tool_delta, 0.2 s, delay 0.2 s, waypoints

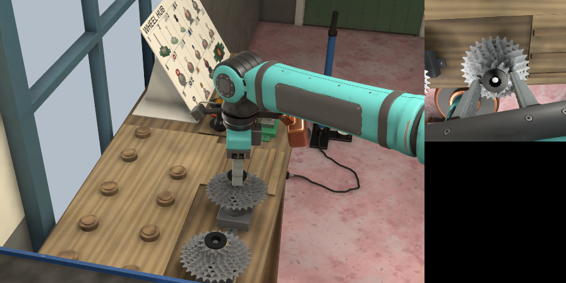R 52 774 1007, -1 100 0, 4 0 100, 50. Base. Camera 896, 0 57 82, 100 0 0

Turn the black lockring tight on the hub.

R493493469500499500500 B501500500
